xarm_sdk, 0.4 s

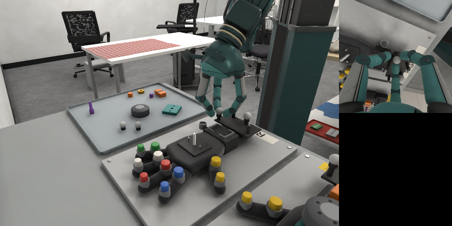R 158 344 78, 0 0 -100, -84 -54 0, 23, tips 0 -20 152, 18 10 152, -17 10 152. Base. Camera 211 845 332, 12 -88 -47, -99 -12 -3
arm.set_servo_cartesian([157.9, 344.2, 77.9, 179.8, -0.2, -57.5])
arm.set_gripper_position(133)
arm.move_thumb(0.0, -19.5, 152.1)
arm.move_index(17.5, 10.1, 152.2)
arm.move_middle(-17.1, 9.9, 152.2)
base.move(0.0, 0.0, 0.0)

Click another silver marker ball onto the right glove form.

arm.set_servo_cartesian([157.9, 344.4, 82.0, 179.8, -0.1, -57.5])
arm.set_gripper_position(89)
arm.move_thumb(0.0, -15.9, 152.1)
arm.move_index(13.5, 8.1, 152.2)
arm.move_middle(-13.1, 7.9, 152.2)
